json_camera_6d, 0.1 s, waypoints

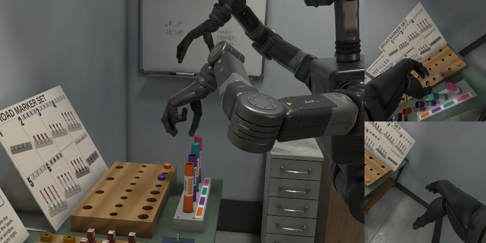R 52 -204 1592, -2 97 24, -100 -4 7, 96, tips 15 -12 123, 21 106 124, 4 106 125, -13 107 122, -28 104 102. L 2 25 1258, -3 97 24, 99 6 -13, 29, tips 15 -25 124, 24 -68 125, 6 -69 125, -10 -41 61, -22 -40 55. Base. Camera 481, 3 -97 -24
{"right": {"position": [0.052, -0.204, 1.592], "rotation": [-0.078, 0.242, -0.967, -0.997, -0.042, 0.070], "gripper": 0.096, "thumb": [0.015, -0.012, 0.123], "index": [0.021, 0.106, 0.124], "middle": [0.004, 0.106, 0.125], "ring": [-0.013, 0.107, 0.122], "little": [-0.028, 0.104, 0.102]}, "left": {"position": [0.002, 0.025, 1.258], "rotation": [0.138, -0.234, 0.962, 0.990, 0.059, -0.128], "gripper": 0.029, "thumb": [0.015, -0.025, 0.124], "index": [0.024, -0.068, 0.125], "middle": [0.006, -0.069, 0.125], "ring": [-0.010, -0.041, 0.061], "little": [-0.022, -0.040, 0.055]}, "base": [0.000, 0.000, 0.000]}

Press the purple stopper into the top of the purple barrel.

{"right": {"position": [0.052, -0.205, 1.592], "rotation": [-0.077, 0.242, -0.967, -0.997, -0.042, 0.069], "gripper": 0.096, "thumb": [0.015, -0.012, 0.123], "index": [0.021, 0.106, 0.124], "middle": [0.004, 0.106, 0.125], "ring": [-0.013, 0.107, 0.122], "little": [-0.028, 0.104, 0.102]}, "left": {"position": [-0.049, 0.079, 1.302], "rotation": [0.138, -0.234, 0.962, 0.990, 0.061, -0.127], "gripper": 0.029, "thumb": [0.015, -0.024, 0.124], "index": [0.024, -0.069, 0.125], "middle": [0.006, -0.069, 0.125], "ring": [-0.009, -0.039, 0.064], "little": [-0.021, -0.040, 0.059]}, "base": [0.000, 0.000, 0.000]}
